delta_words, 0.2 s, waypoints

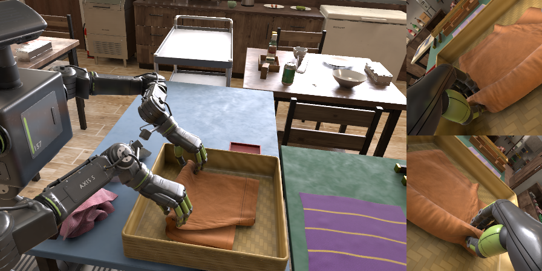R -43 622 615, 16 99 -1, 98 -16 -7, 10, tips 16 36 123, 21 61 125, 4 62 125, -13 61 122, -28 62 110. L -7 623 815, 15 99 -4, -95 15 27, 18, tips 14 -30 125, 22 -62 125, 4 -63 125, -12 -63 122, -28 -64 110. Base. Camera 667, 3 52 85, 100 -5 0

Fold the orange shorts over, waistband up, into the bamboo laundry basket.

R left 1 away 1 tipleft 1 open 17t498487501i500505500m500506500r500505500l500507500 L left 1 tipaway 0 open 8t500504500i499495500m500497500r500495500l500495500 B500500500
